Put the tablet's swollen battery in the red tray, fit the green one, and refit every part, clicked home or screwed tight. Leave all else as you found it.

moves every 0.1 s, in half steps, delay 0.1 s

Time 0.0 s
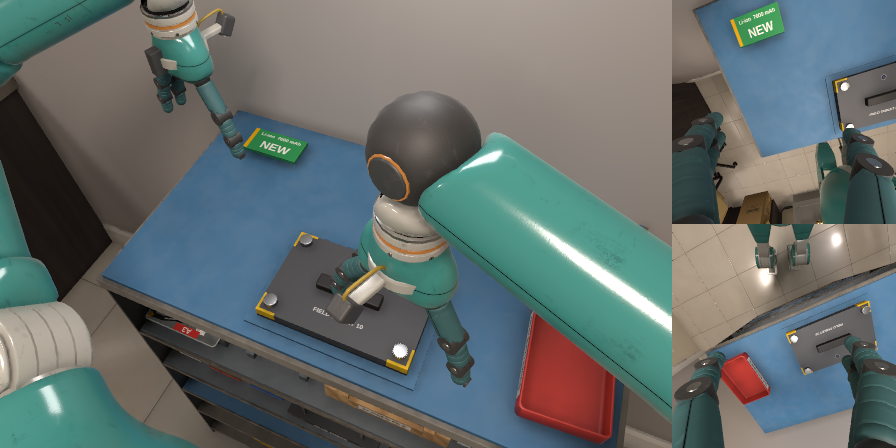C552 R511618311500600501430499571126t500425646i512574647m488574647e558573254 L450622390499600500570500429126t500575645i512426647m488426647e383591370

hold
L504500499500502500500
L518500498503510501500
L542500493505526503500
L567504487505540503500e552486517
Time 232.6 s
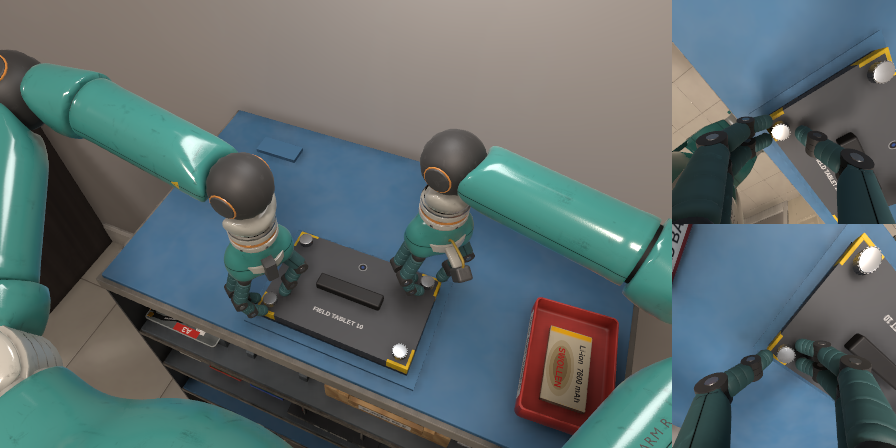C552 R528663351500600500408500461024t500479645i512520647m488520646e581605298 L470664344500600500581500558024t500521645i512479647m488480647e402594374

R499500503500384500500e499506503 L498500501499384498500e495478491
R499500503502386499500 L498500501499386498500
R498498501502384499500t500504500i500496500m500496500 L498500501500386500500t500496500i500504500m500505500
R497500499500386500500i500495500e501510502 L497500499498386501500i500505500m500506500
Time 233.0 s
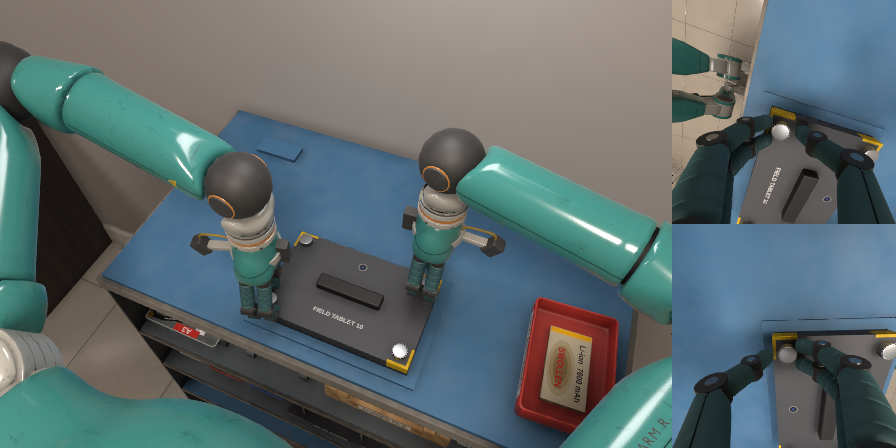C552 R528663352500600500471500404024t500479645i512520647m488520646e581607299 L470664345500600500507500600024t500521645i512480647m488480647e402590373

R496502499501388502500t500505500i500495500m500495500 L497500499499388498500t500496500i500505500
R496502499501404502500t500505500i500495500m500495500 L497500499499404498500t500496500i500505500m500506500e497480490
R498500501500428500500t500505500i500495500m500495500 L497500499500428500500t500496500i500505500m500506500
R500498500500460500500t500505500i500499499m500501500 L498498501500460500500t500496500i500501500m500501499
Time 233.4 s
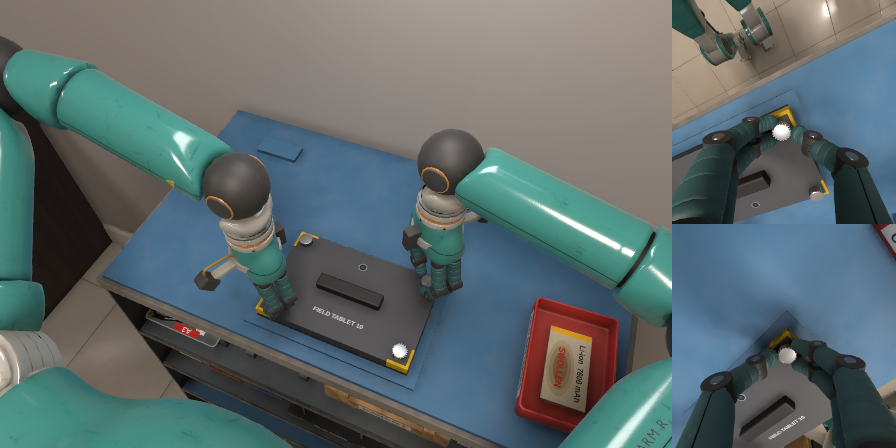C552 R527663351500600500546500411013t500485645i512516647m488515647e581610300 L469664344500600500436500576013t500516645i512485647m488486647e401587371

R501500502500492500500t500501500i500498499m500499500 L501500502500492500500t500499500i500501500m500503499
R501500502500528500500t500506497i500493497m500495498e499488498 L501500502500526500500t500494498i500505498m500507497
R503500501500558500500t500511494i500488496m500489496 L501500502500558500500t500489495i500510496m500512496
R502500499499586498500t500515493i500486495m500485495 L501500502500586500500
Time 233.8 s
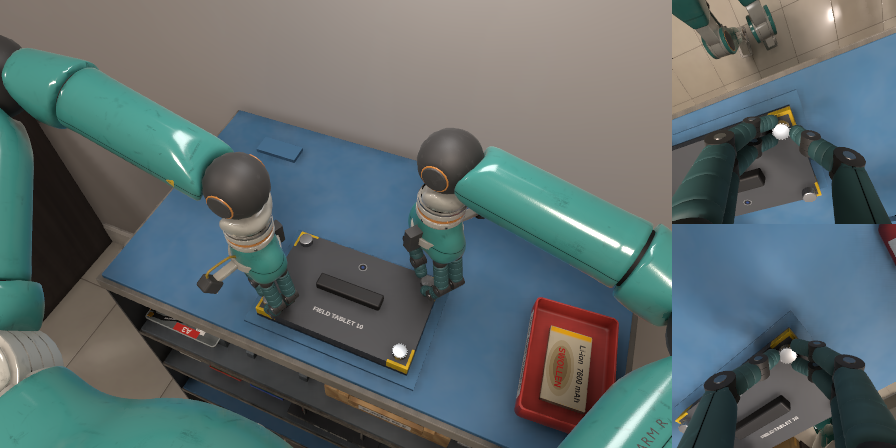C552 R528663351500600500542500409011t500487645i512514647m488515647e581610300 L469664345500600500438500579010t500514645i512485647m488487647e402586371

R502500499499606498500t500509496i500492497m500490496 L503500501501606502500i500511496
R502500499500614500500e501488496 L503500501501614502500e504516507
R502500499500614500500 L503500501500614500500t500490496m500511496
R502500499500614500500t500510495i500492497 L502500499500616500500t500488495i500512496m500512496
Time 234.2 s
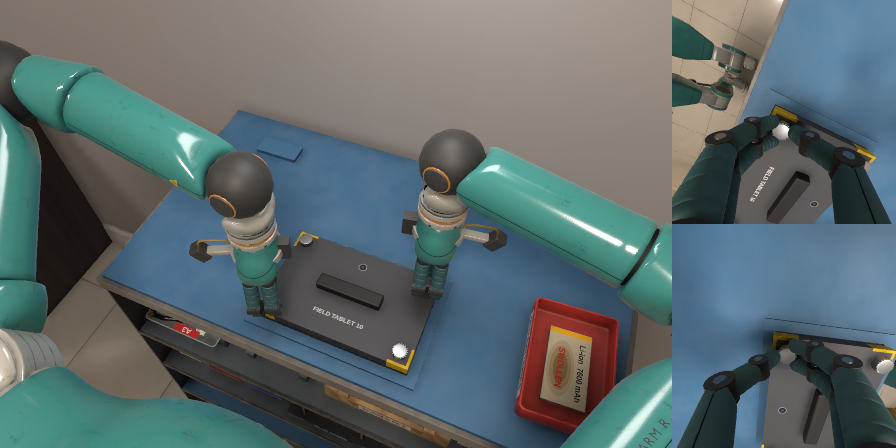C552 R528663351500600500465500406009t500487645i512513646m488513646e581608299 L470664345500600500513500599009t500513645i512487647m488488647e402590373

R502500499498614501500e499488496 L502500499502616499500t500486494i500513495m500513495e504514505
R500500500498616501500 L502500499503614501500
R499500498499616498500t500510496i500493498m500492497 L502500499503614501500t500486493e504512505
R499500498499614498500t500511495i500492497m500491496 L502500499500614500500
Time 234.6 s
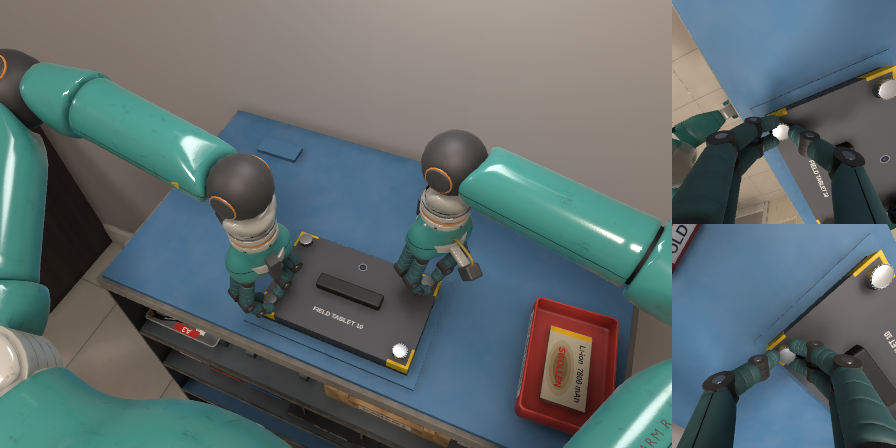C552 R529663351500600500406500467009t500487645i512513646m488513646e581606298 L470664344500600500585500553008t500513645i512487647m488488647e402594374

R499500498500614500500t500510496i500493498m500492497e499484496 L500500500500614500500e499514504
R497500499500616500500 L499500498500616500500
R497500499500616500500t500512495i500492497m500491497 L499500498501616502500
R497500499500616500500t500514494i500491496m500490496e497486499 L499500498501616502500e501510504
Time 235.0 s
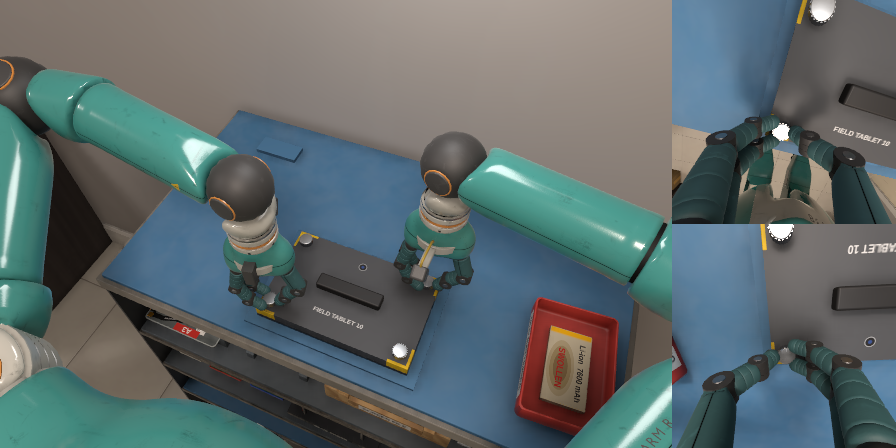C552 R529663350500600500414500551009t500487645i512513646m488513646e581603298 L470664344500600500595500469008t500513645i512487647m488488647e403597375

R497500499500616500500t500515493i500490496m500489496 L499500498500616500500t500488495i500511496m500511496
R496500499500614500500 L497500499500614500500t500486494i500512495m500512495
R496500501498614501500i500491496e494486502 L498500501500614500500i500513495m500513495e497514503
R496500501498614501500 L498500501500614500500
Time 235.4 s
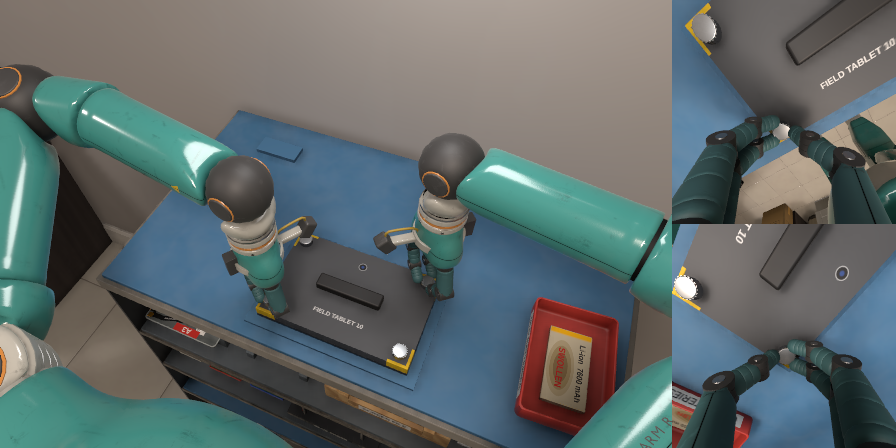C552 R528663350500600500484500599008t500487645i512512646m488513646e580601297 L470664343499600500537500407008t500513645i512487647m488488647e403600376

R496500501499616498500 L498500501500616500500t500487494i500511495m500511495
R496500501499614498500e494484500 L498500501500616500500t500485493i500512495m500512495e499510503
R496500501500614500500 L496500501500614500500
R497500503500614500500 L496500501501614502500
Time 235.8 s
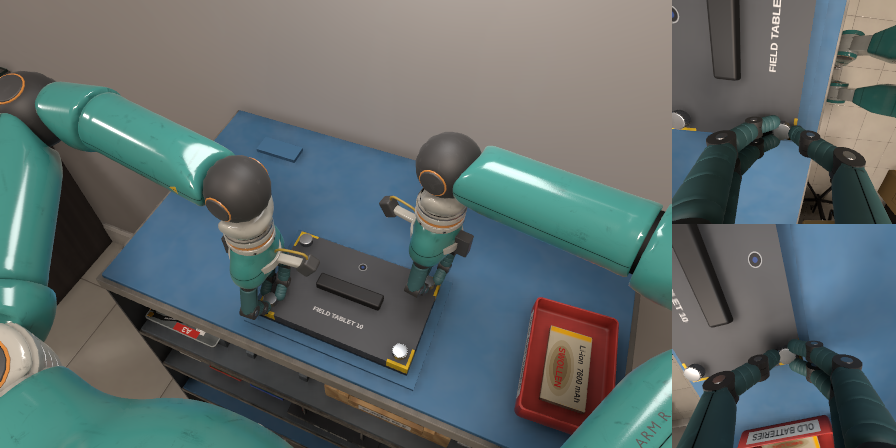C552 R528663350500600500566500575008t500487645i512512646m488513646e579597297 L469664343500600500453500412008t500513645i512488646m488489647e402603377

R497500503500616500500e492484501 L497500503501616502500e502512506
R497500503499616498500 L499500503500616500500
R499500503499612498500 L499500503500612500500
R499500503500594500500i500490496m500487495e495484497 L499500503501594502500
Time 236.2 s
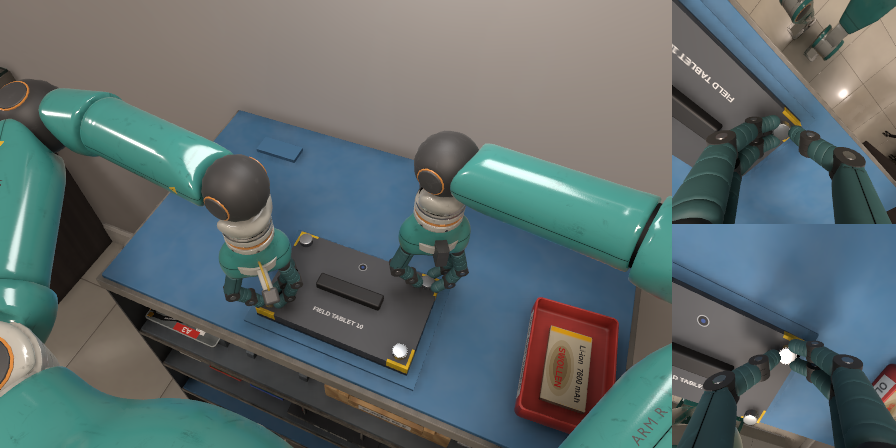C552 R527663351500600500600500498008t500488644i512513646m488514646e577594298 L469664344500600500402500480008t500513645i512488646m488489647e402607378

R501500502500572500500 L499500503501572502500
R500500500500542500500 L498500501500542500500t500487495i500511496m500510496
R498500501t500511495i500491497m500489496 L498500501t500490496i500509497m500508497
Rt500510496i500493498m500490496 Lt500488495i500510496m500510496
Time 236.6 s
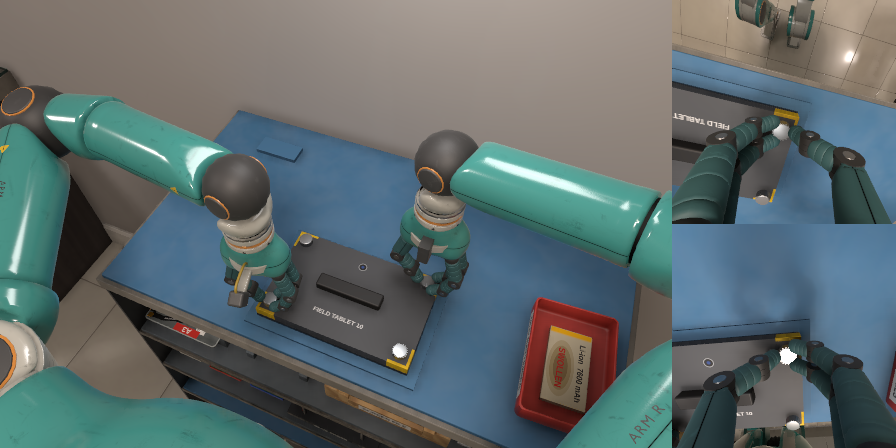C552 R527663351500600500589500454008t500488644i512513646m488513646e577592297 L469664344500600500403500525008t500513645i512487647m488488647e402609378

Rt500511495i500491497m500489495 Lt500487494i500512495m500511496
Rt500509496i500493497m500491496 Lt500492496i500508497m500507497
Rt500503499i500497499m500497499 Lt500497499i500503499m500502499
R498500501500494500500t500499500i500501500m500501500 L498500501500494500500t500501500i500499500m500499500
R499500498500470500500t500498500i500502500m500502500 L498500501500470500500t500502500i500498500m500498500e500490500
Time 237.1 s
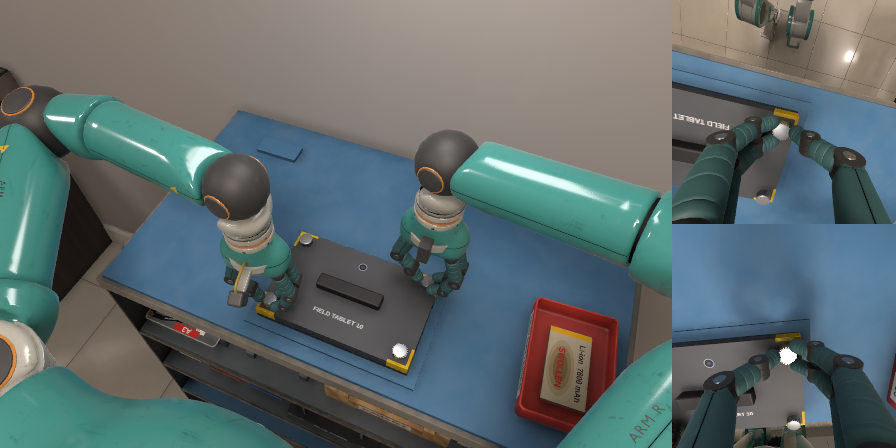C552 R527663351500600500589500455010t500487645i512514647m488514646e576592297 L469664344500600500403500524010t500514645i512486647m488487647e402609378

R499500498500442500500t500497500i500503500m500503500 L499500498500442500500t500503500i500497500m500497500
R499500498501414502500t500496500i500504500m500504500 L499500498500416500500t500504500i500496500m500497500
R499502498501394502500t500495500i500504499m500505500 L499500498499396498500t500505500i500495499m500494499e499486496
R501500497500386500500t500495501i500503500m500503500 L501500497499386498500
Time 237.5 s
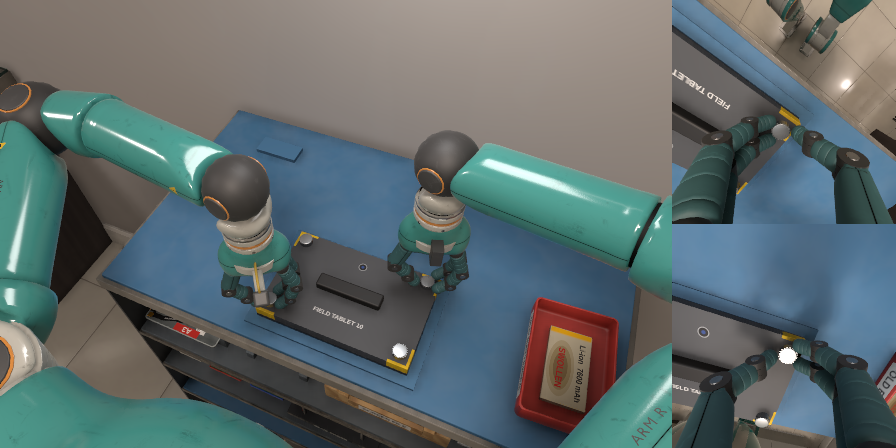C552 R527663351500600500600500505017t500484645i512518647m488518646e577594297 L469664344500600500403500474017t500517645i512483647m488484647e402608378

R501500497500386500500e504510499 L503500497500384500500i500498500m500497500e504480499
R501502497500386500500 L503502497500386500500m500499500
R504498499501386502500t500499500 L504500499499386498500t500501500
R504498499501386502500t500499500e506512498 L502498499499386498500e499482496
